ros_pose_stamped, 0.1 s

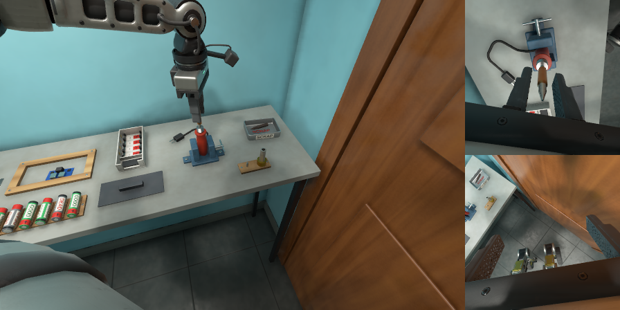R 253 -190 554, 50 0 -87, 0 -100 0, 110. L 483 305 159, 0 0 -100, -95 -32 0, 29. Base. Head 25 46. Camera 113 35 474, 63 30 -72, 43 -90 0
right_pose: {position: {x: 0.2530, y: -0.1902, z: 0.5537}, orientation: {x: -0.966, y: 0.001, z: -0.259, w: 0.001}}
right_gripper: {position: 0.1100}
left_pose: {position: {x: 0.4831, y: 0.3049, z: 0.1591}, orientation: {x: 0.813, y: -0.582, z: 0.000, w: 0.001}}
left_gripper: {position: 0.0285}
base: {forward: 0.0000, left: 0.0000, turn_left: 0.000}
head: {pan: 0.443, tilt: 0.802}

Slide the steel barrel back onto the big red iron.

right_pose: {position: {x: 0.2530, y: -0.1905, z: 0.5535}, orientation: {x: -0.966, y: 0.001, z: -0.259, w: 0.001}}
left_pose: {position: {x: 0.4832, y: 0.3049, z: 0.1780}, orientation: {x: 0.813, y: -0.582, z: 0.000, w: 0.002}}
base: {forward: -0.0001, left: 0.0000, turn_left: 0.000}
